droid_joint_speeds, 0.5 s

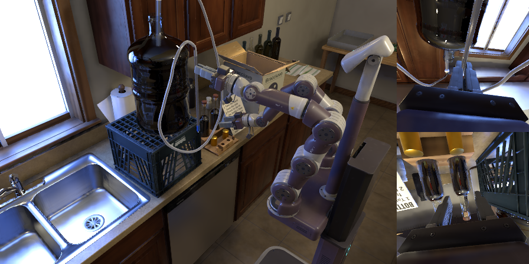R joints -15 8 31 111 1 -40 -1, 564 -55 1096, 91 23 -35, -25 97 0, 50. L joints 12 -18 -9 111 -15 -4 16, 448 269 1541, 97 19 17, -19 98 -1, 9. Torso joints 710. Base. Camera -273 1071 2012, 55 -61 -57, -74 -67 -1

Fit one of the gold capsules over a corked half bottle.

[-0.01, 0.45, 0.10, -0.21, 0.00, -0.35, 0.00, 0.47, 0.00, 0.00, 0.00, 0.00, -0.02, 0.00, 0.02, 1.00, -0.001, 0.000, 0.000, 0.000]
